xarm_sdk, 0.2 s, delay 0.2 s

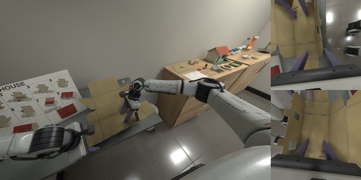R 500 -84 19, -3 41 -91, 100 7 0, 61. L 403 103 36, 29 -19 -94, -95 -18 -26, 70. Base. Camera 148 -31 538, 72 -28 -64, -36 -93 0
right.set_servo_cartesian([499.9, -84.2, 18.6, 179.8, -24.0, 94.1])
right.set_gripper_position(402)
left.set_servo_cartesian([403.3, 102.9, 35.7, -164.5, -13.3, -83.0])
left.set_gripper_position(467)
base.move(0.0, 0.0, 0.0)

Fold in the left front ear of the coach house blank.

right.set_servo_cartesian([498.9, -85.1, 11.9, 179.8, -23.8, 94.1])
right.set_gripper_position(400)
left.set_servo_cartesian([454.6, 114.1, 34.3, -167.4, -16.6, -82.9])
base.move(-0.1, 0.0, 0.0)
